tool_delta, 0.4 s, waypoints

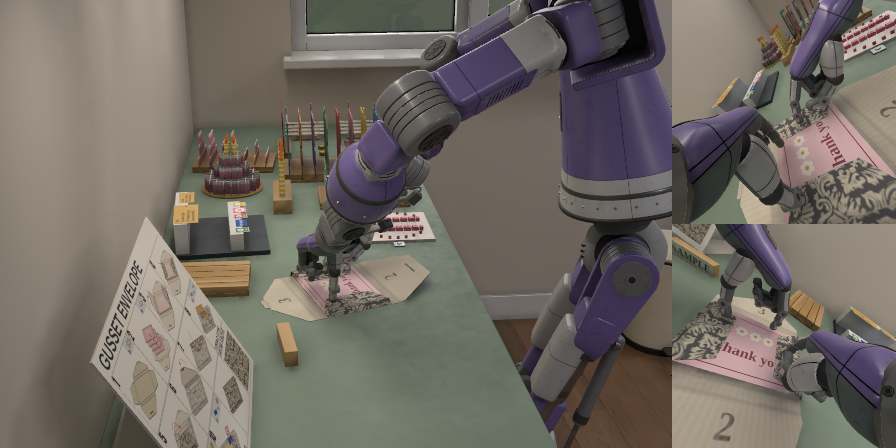R 35 713 1544, 0 100 -5, -99 -1 -14, 0, tips 33 78 94, 28 111 121, 5 40 64, -10 38 59. L -33 703 1436, -4 100 8, 49 9 -87, 45, tips 16 -6 125, 15 -88 126, 6 -44 74, -10 -40 66. Base. Camera 730, 0 37 93, 100 1 0

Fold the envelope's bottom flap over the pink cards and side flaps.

R498500503501500500500t500500501i501498501m500500500r500500500 L499509501509500500504t501504499i499499499m500500500r500500500 B500500500
